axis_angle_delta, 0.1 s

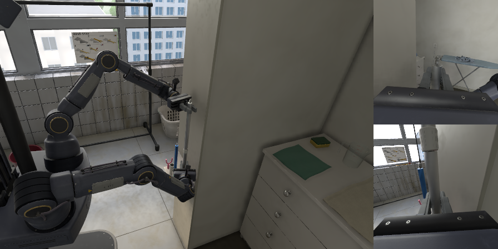R 635 162 809, 21 97 -9, 98 -21 0, 19. L 638 128 1162, 41 -91 0, -91 -41 0, 19. Base. Camera 344 -795 1715, 24 80 -55, 97 -24 7

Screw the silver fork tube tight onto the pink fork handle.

right position: 0.0 0.0 0.1; rotation: -0.10 0.12 -0.99 0.5; gripper: 3.2
left position: 0.1 0.0 0.0; rotation: -0.10 0.12 0.99 0.5; gripper: 3.2
base: 0.0 0.0 0.0
